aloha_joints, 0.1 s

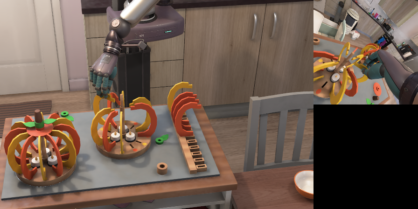R joints -18 52 -63 119 -47 -29 84, 480 -282 197, 13 -15 -98, 72 -66 20, 1, tips 16 42 124, 21 60 125, 3 57 127, -10 40 66, -22 39 59. Torso joints 821. Base. Camera 1829 -633 1076, -77 31 -56, 37 93 1
[-0.323, 0.907, -1.107, 2.083, -0.829, -0.512, 1.459, 0.01, 0.016, 0.042, 0.124, 0.021, 0.060, 0.125, 0.003, 0.057, 0.127, -0.010, 0.040, 0.066, -0.022, 0.039, 0.059, 0.821, 0.000, 0.000, 0.000]

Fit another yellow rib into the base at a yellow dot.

[-0.319, 0.927, -1.102, 2.083, -0.806, -0.525, 1.451, 0.00, 0.016, 0.052, 0.120, 0.021, 0.055, 0.123, 0.003, 0.054, 0.125, -0.010, 0.040, 0.066, -0.021, 0.039, 0.059, 0.821, 0.000, 0.000, 0.000]
